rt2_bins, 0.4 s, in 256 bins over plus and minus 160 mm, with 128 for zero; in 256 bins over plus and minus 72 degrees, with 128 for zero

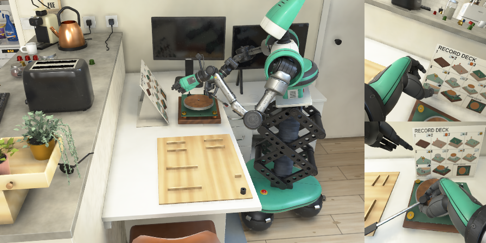R 442 84 154, -1 60 -80, 100 -1 -1, 9, tips 16 30 124, 16 63 125, 7 45 63, -10 43 56, -22 42 51. L 607 208 243, 58 -49 -65, -65 -76 0, 32, tips 15 -15 125, 15 -79 125, 6 -44 74, -10 -40 66, -22 -39 60. Base. Camera 199 1944 1034, 19 -85 -49, -98 -21 -2

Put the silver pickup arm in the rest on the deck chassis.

0 160 95 130 129 129 156 255 128 128 128 128 128 128 128 128 128 128 128 128 128 128 128 128 128 128 128 128 128 170 128 128 128 128 128 128 128 128 128 128 128 128 128 128 128 128 128 128
